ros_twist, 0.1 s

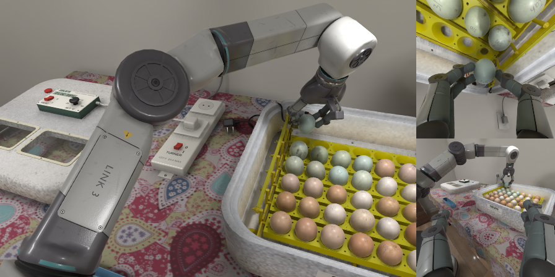R 560 -55 237, 1 99 -12, 100 -1 1, 126, tips 0 -75 146, 12 74 147, -12 74 147. L 771 546 143, 5 35 -94, -96 27 5, 32, tips 0 24 145, 12 -26 147, -12 -24 146. Camera 320 57 598, 28 73 -62, 92 -40 -5

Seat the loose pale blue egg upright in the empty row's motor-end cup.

right_twist: {linear: {x: 0.000, y: 0.000, z: 0.000}, angular: {x: 0.00, y: 0.00, z: 0.00}}
right_gripper: {position: 0.126}
right_thumb: {thumb_x: 0.000, thumb_y: 0.000, thumb_z: 0.000}
right_index: {index_x: 0.000, index_y: 0.000, index_z: 0.000}
right_middle: {middle_x: 0.000, middle_y: 0.000, middle_z: 0.000}
left_twist: {linear: {x: 0.004, y: 0.007, z: -0.113}, angular: {x: 0.00, y: 0.00, z: 0.00}}
left_gripper: {position: 0.017}
left_thumb: {thumb_x: 0.000, thumb_y: 0.000, thumb_z: 0.000}
left_index: {index_x: 0.000, index_y: 0.000, index_z: 0.000}
left_middle: {middle_x: 0.000, middle_y: 0.000, middle_z: 0.000}
